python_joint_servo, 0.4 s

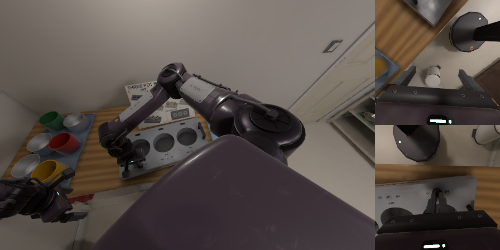R joints 80 18 -110 90 -67 -9 15, 429 -44 107, 0 0 -100, 54 84 0, 7. L joints 110 42 -127 112 -62 5 -113, 436 194 214, 0 -1 -100, -100 -1 0, 110. Torso joints 921. Base. Head -49 55. Camera 104 -53 761, 37 -43 -82, -76 -65 0
right.servo_j([1.403, 0.308, -1.928, 1.579, -1.162, -0.164, 0.269])
right.gripper.move(0.007)
left.servo_j([1.915, 0.728, -2.224, 1.954, -1.084, 0.086, -1.970])
left.gripper.move(0.110)
torso.move(0.921)
base.move(0.000, 0.000, 0.000)
head.move(-0.861, 0.962)

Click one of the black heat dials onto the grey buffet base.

right.servo_j([1.395, 0.304, -1.932, 1.568, -1.152, -0.169, 0.263])
right.gripper.move(0.000)
